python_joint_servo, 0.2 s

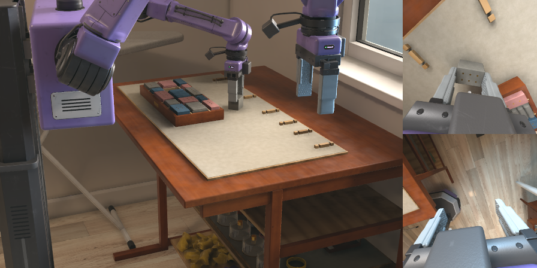R joints 151 0 -42 83 46 -90 -17, 476 -489 318, 0 0 -100, 0 -100 0, 94. L joints 94 55 72 86 -60 -90 22, 555 333 53, 0 0 -100, -56 -83 0, 50. Torso joints 683. Base. Camera 46 -1490 679, 20 91 -37, 98 -21 -1
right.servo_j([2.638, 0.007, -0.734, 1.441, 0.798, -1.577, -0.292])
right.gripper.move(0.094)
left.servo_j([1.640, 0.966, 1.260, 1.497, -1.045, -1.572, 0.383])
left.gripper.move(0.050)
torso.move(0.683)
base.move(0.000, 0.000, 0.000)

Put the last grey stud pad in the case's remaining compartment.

right.servo_j([2.640, 0.005, -0.735, 1.447, 0.796, -1.571, -0.296])
left.servo_j([1.694, 1.034, 1.280, 1.568, -1.005, -1.658, 0.376])
left.gripper.move(0.040)
torso.move(0.685)
